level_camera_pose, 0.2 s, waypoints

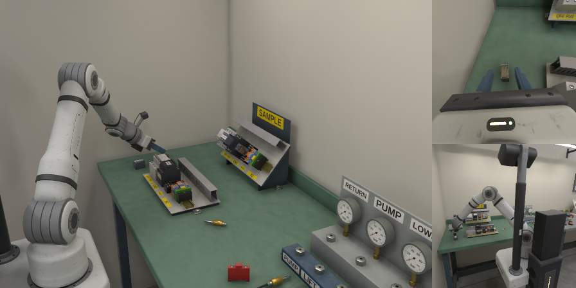R -239 655 1605, 60 63 50, 64 1 -77, 47. Base. Camera 1595, 0 37 93, 100 1 0
R440664651560563550564501423047 B500500500

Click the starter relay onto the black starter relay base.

R442666652561562549563500422047
